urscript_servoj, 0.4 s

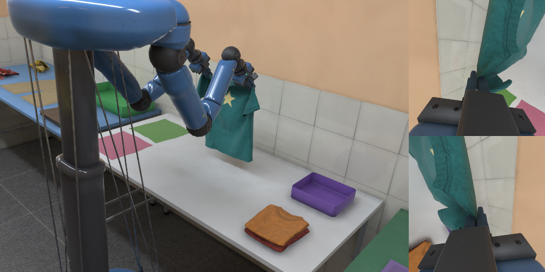R joints -11 29 112 -9 -97 -83, 665 -133 451, 71 -1 -71, 71 0 71, 7. L joints -12 29 111 -8 -96 -83, 670 125 448, 70 -1 -71, -71 1 -70, 6. Torso joints 800. Base. Camera -753 -1111 953, 69 60 -40, 67 -74 5
servoj([-0.1977, 0.5062, 1.9585, -0.1542, -1.6911, -1.4442]) # right
rq_move(236) # right
servoj([-0.2017, 0.5125, 1.9370, -0.1310, -1.6750, -1.4515]) # left
rq_move(238) # left
set_torso([0.800])
set_base([0.000, 0.000, 0.0000])

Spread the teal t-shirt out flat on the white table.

servoj([-0.1884, 0.5409, 1.8890, -0.1475, -1.6558, -1.4453]) # right
rq_move(239) # right
servoj([-0.1920, 0.5501, 1.8634, -0.1242, -1.6386, -1.4531]) # left
rq_move(242) # left
set_base([0.000, 0.000, -0.0001])
